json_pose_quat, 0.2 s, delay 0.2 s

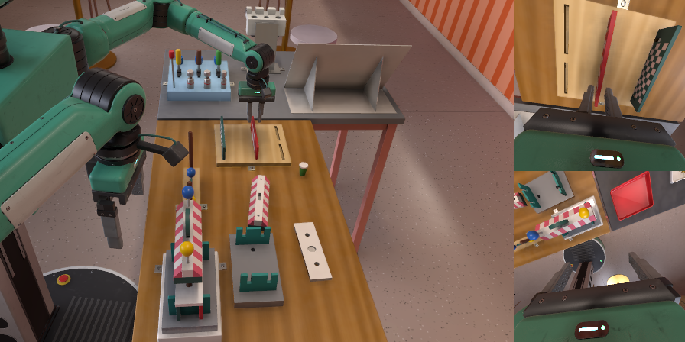R 392 -273 358, 0 0 -100, 0 -100 0, 110. L 554 464 84, 0 0 -100, -98 -18 0, 21. Base. Camera 604 -783 890, -2 77 -63, 99 8 7
{"right": {"position": [0.392, -0.273, 0.358], "rotation": [0.000, 1.000, 0.000, -0.001], "gripper": 0.110}, "left": {"position": [0.554, 0.464, 0.084], "rotation": [0.003, 0.767, -0.642, 0.000], "gripper": 0.021}, "base": [0.000, 0.000, 0.000]}

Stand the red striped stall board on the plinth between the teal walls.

{"left": {"position": [0.553, 0.462, 0.082], "rotation": [0.003, 0.766, -0.643, 0.000]}}
